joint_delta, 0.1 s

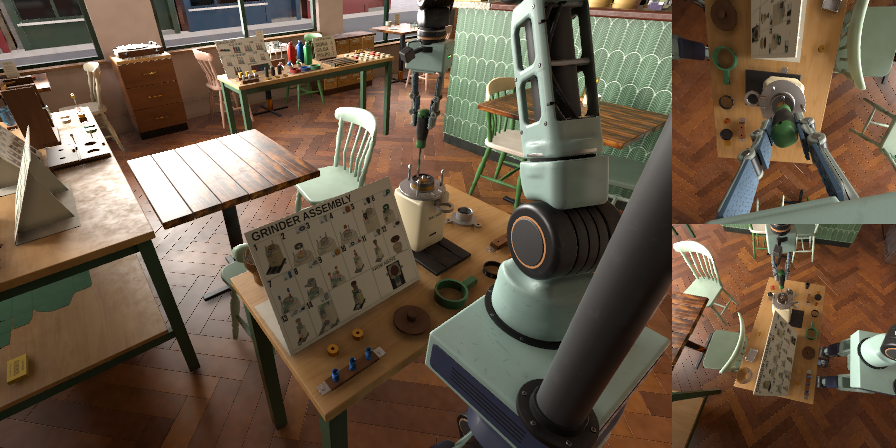R joints 24 25 -2 78 0 76 -136, 514 -236 406, 1 -3 -100, 94 35 0, 32. Torso joints 423. Base. Camera -136 486 734, 68 -46 -57, -58 -82 -3

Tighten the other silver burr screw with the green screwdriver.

R486505481498506500601468 B500500500
